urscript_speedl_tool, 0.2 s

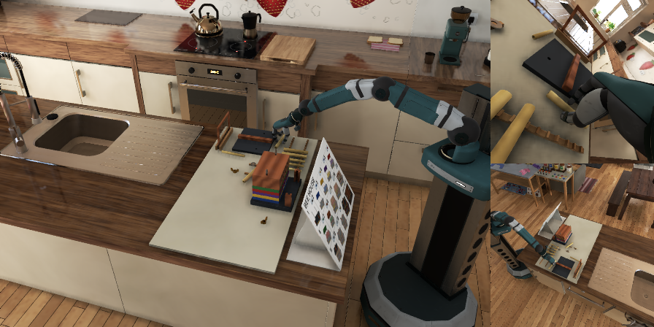R 144 1196 1813, -2 100 4, -89 -3 45, 10, tips 15 29 124, 15 64 126, 7 44 74. Base. Camera 1227, -1 59 81, 100 2 0

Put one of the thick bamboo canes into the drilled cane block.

speedl(in_tool([0.000, -0.001, 0.014, 0.00, 0.00, 0.00]), a=5)
rq_move(230)
set_thumb([0.000, 0.000, 0.000])
set_index([0.000, 0.000, 0.000])
set_middle([0.000, 0.000, 0.000])
set_base([0.000, 0.000, 0.00])
